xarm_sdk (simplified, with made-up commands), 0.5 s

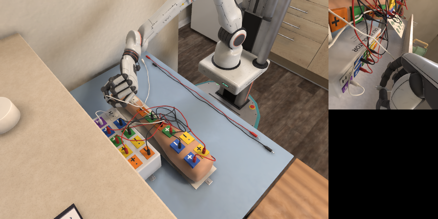R 830 -25 219, 96 -8 -26, 9 100 1, 0, tips 23 53 154, 30 78 157, 9 64 89, -15 61 79, -31 60 72. Base. Camera 1013 553 860, -39 -48 -79, -74 67 -3
arm.set_servo_cartesian([830.4, -24.9, 219.2, 178.7, 75.1, 173.8])
arm.set_gripper_position(0)
arm.move_thumb(23.4, 53.3, 154.4)
arm.move_index(30.4, 77.7, 156.6)
arm.move_middle(9.4, 64.3, 88.7)
arm.move_ring(-14.6, 61.1, 79.5)
arm.move_little(-31.3, 59.7, 72.1)
base.move(0.0, 0.0, 0.0)

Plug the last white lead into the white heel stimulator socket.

arm.set_servo_cartesian([830.0, -22.0, 218.9, 179.6, 75.2, 174.7])
arm.move_thumb(25.4, 63.3, 150.0)
arm.move_index(27.6, 68.7, 152.4)
arm.move_middle(9.4, 64.3, 88.2)
arm.move_ring(-14.7, 62.1, 78.0)
arm.move_little(-30.8, 59.7, 72.2)
base.move(0.2, 0.0, 0.0)
